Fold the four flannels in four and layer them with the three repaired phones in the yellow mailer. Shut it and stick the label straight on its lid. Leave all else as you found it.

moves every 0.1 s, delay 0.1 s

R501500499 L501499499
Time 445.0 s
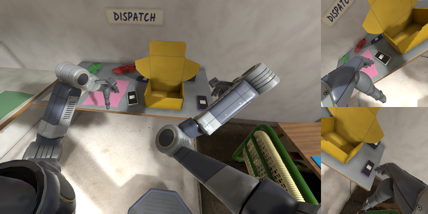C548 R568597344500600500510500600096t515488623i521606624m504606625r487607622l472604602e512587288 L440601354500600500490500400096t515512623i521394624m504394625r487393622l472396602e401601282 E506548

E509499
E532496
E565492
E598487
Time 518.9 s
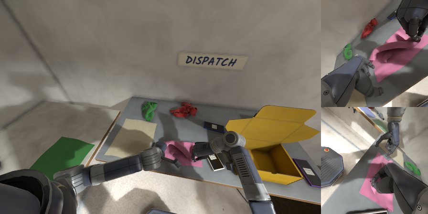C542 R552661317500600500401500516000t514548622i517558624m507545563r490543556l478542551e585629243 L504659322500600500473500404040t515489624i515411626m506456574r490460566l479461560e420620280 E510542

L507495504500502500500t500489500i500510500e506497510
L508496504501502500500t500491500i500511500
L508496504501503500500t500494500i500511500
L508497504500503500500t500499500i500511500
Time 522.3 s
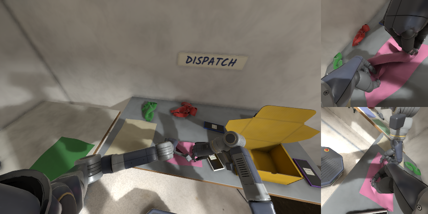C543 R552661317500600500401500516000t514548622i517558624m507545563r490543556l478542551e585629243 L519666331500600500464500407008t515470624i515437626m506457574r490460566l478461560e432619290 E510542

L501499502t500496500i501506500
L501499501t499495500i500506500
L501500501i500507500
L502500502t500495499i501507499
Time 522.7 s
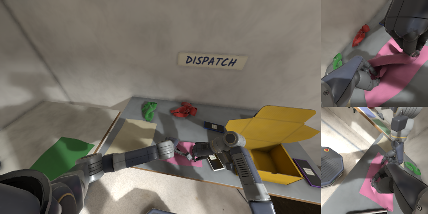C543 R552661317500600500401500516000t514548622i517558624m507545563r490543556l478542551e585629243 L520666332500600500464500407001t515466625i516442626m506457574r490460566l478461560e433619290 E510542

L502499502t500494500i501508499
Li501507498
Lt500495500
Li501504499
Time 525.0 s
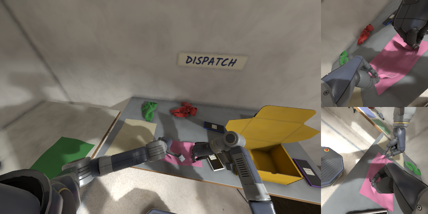C542 R552661317500600500401500516000t514548622i517558624m507545563r490543556l478542551e585629243 L510658328500600500464500407000t515462625i517449626m506455563r490457556l478458551e424619286 E510542

R501500497 L491503496
R501501496 L486504493
R501502496 L485505492501500499500
R501503496 L487506494502500499500
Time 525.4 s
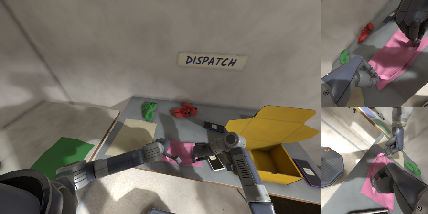C542 R553662316500600500401500516000t514548622i517558624m507545563r490543556l478542551e584630242 L505660325500600501464501407000t515462625i517449626m506455563r490457556l478458551e419619281 E510542

R501503496 L491507496505499499500
R501503497 L495506496507498498500
R501504497e502500498 L497505496508498497500
R501504497 L498504497507499497500
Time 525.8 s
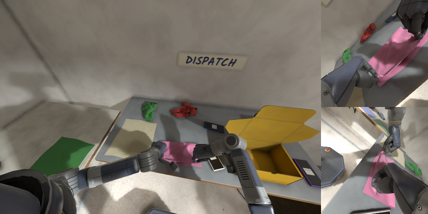C542 R553663315500600500401500516000t514548622i517558624m507545563r490543556l478542551e584630241 L503663324503600508466509406000t515462625i517449626m506455563r490457556l478458551e416620277 E510542

R501503498 L498503498506499498500
R500502499 L499502498504499498500
L499501499502499499500
hold
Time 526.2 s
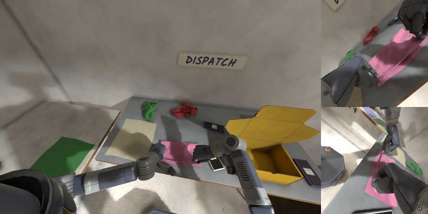C542 R553664315500600500401500516000t514549622i517558624m507545563r490543556l478542551e584630240 L503664324506599516468517407000t514462625i517449626m506455563r490457556l478458551e414620273 E510542

hold
L500500499
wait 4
Lt503476490
Rt505525485i505471485m500500502r500499502l500499501 Lt502483493i502515493m500500502r500501502l501501501
Rt502500497i501490496m500499507r500496504l501498505 Lt501499498i499499499m500501507r500503503l501502505
Rt501480502i499507501m500500507r500498508 Lt501511499i498485500m500500508r500502508
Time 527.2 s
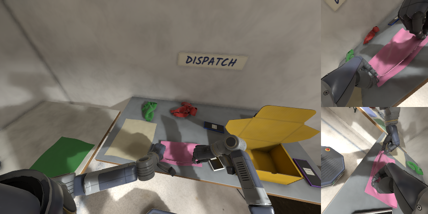C542 R553664315500600500401500516000t514548622i517558624m507545564r490542557l478541551e584630240 L503664324506598516468517407000t514462625i517448626m506455564r490458557l478459552e414620272 E510542

Rt501477502i498511501m499499509r500499505l501498507 Lt501514500i498483500m500500506r500501505l501502507
Rt502477502i498514502r500500503 Lt501514501i499483500m500499504r500500503l500501504
Rt500489501i499507501r500500502l500500504 Lt500506501i499493500r500500502
Rt500498500i500501500r500500502 Lt500501500m500500502r500500502l500500501
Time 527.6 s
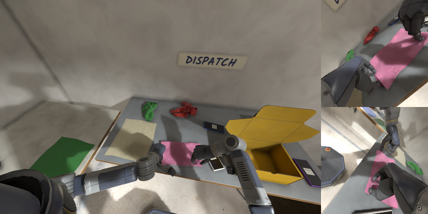C542 R553664315500600500401500516019t515523624i515570625m506543574r490540563l479539559e584630240 L502664324506598516468517407017t515475625i515431625m507455572r490460563l479461558e414620272 E510542

Ri500499500r500500502 Li500501500r500500502
Rr500500502 Lr500500502
R500499498t500501500 L499499498m500501501
hold
hold
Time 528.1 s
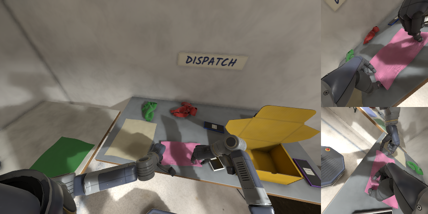C542 R553664315500600500401500516016t515525624i515569625m506543574r490540566l479539560e584630240 L502664324506598516468517407016t515474624i515431625m507456573r490460566l479461559e414620272 E510542

L499499499
hold
hold
R501492499 L497489497
R501485499 L495478496500501500500
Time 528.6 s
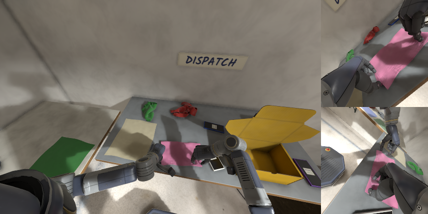C542 R554663314500600500401500516016t515525624i515569625m506543574r490540566l479539560e584630240 L502662323506598516468517407015t515474624i515431625m507456574r490460566l479461559e413620272 E510542

R501481499 L493475498497503501500
R502480499500501500500 L492477501494506503500
R503480500500503500500 L492480503493508504500
R504480503500505500500 L493483503493508504500
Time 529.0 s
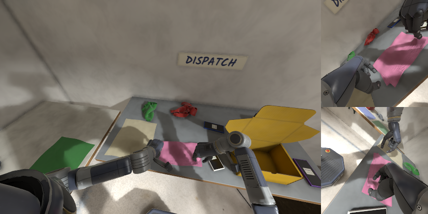C542 R554656315500600500402500517016t515525624i515569625m506543574r490540566l479539560e586629242 L499653323504599510462511408015t515474624i515431625m507456574r490460566l479461559e410617275 E510542

R505482504500505500500 L493487504493508503500e492482518
R504485504500504500500 L494491504494507502500e492482515
R502491502500503500500 L496496502496504501500e496490508
L499499500
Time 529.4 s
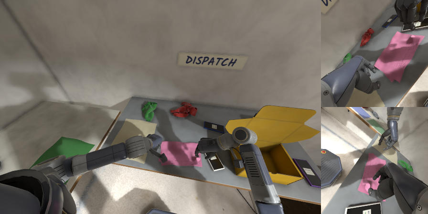C543 R556649316500600500403500524016t515525624i515569625m506543574r490540566l479539560e588628244 L496648325500600500452501412015t515474624i515431625m507456574r490460566l479461559e407609282 E510542

hold
hold
Rt500499500i500501500m500500501
Rt500491502i500511502m500501512r500499505l501499501
Rt500478502i500522502m499510532r499501525l502496512
